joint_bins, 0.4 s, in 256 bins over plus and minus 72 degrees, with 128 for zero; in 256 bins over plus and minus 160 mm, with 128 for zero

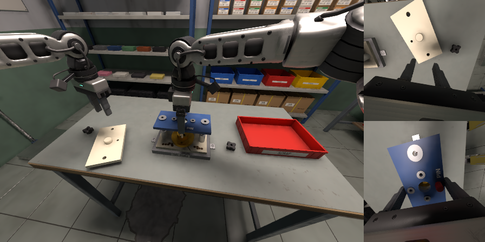R joints 112 10 -107 83 -66 81 -15, 452 4 130, 0 0 -100, -99 12 0, 95. L joints 115 51 -113 86 -74 88 8, 491 305 139, 0 1 -100, 41 91 1, 43. Torso joints 367. Base. Head 1 40. Camera 125 2 400, 76 2 -65, 2 -100 0

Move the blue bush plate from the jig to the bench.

134 141 130 144 130 130 131 196 125 119 134 136 129 126 64 101 129 128 128 128 128 128
